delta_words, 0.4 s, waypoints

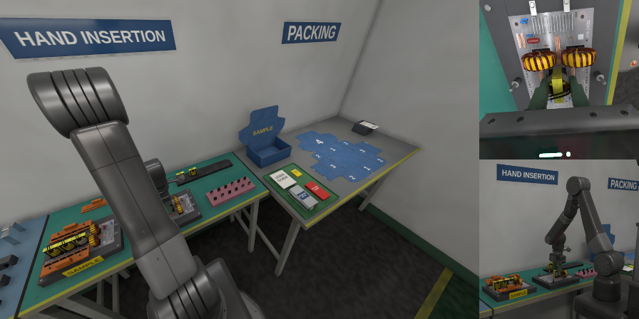R -320 640 464, 0 100 0, 52 0 -86, 32. Base. Camera 701, 0 62 79, 100 0 0

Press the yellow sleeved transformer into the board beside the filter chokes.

R right 1 down 9 near 1 close 32 B500500500
